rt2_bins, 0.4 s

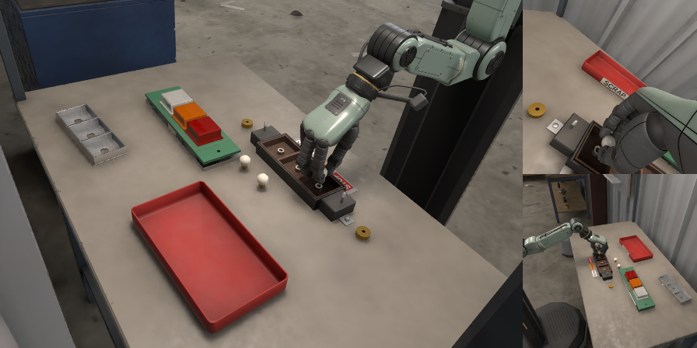R 469 -73 61, 0 0 -100, 97 -25 0, 12, tips 20 41 148, 31 71 150, 8 73 149, -14 51 67. Base. Camera 1070 214 597, -61 -44 -65, -65 75 10

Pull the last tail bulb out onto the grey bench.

0 162 119 143 128 128 128 255 126 113 134 129 135 131 128 135 131 128 128 128 128 128 128
